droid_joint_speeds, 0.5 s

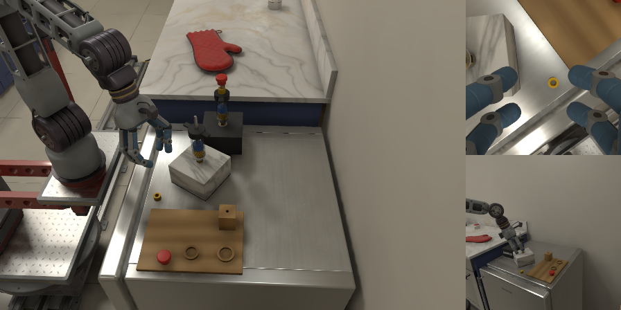R joints 32 -12 121 -1 52 95, 660 -215 159, 28 -19 -94, -59 -81 -1, 42, tips 19 -29 146, 18 29 146, -18 29 146, -18 -29 146. Torso joints 222. Base. Camera 872 -805 746, -3 71 -70, 100 4 0

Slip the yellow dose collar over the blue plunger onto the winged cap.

[0.10, 0.07, 0.41, 0.05, -0.56, -0.17, 0.67, 0.000, 0.000, 0.000, 0.000, 0.000, 0.000, 0.000, 0.000, 0.000, 0.000, 0.000, 0.000, 0.000, 0.000, 0.000, 0.000]
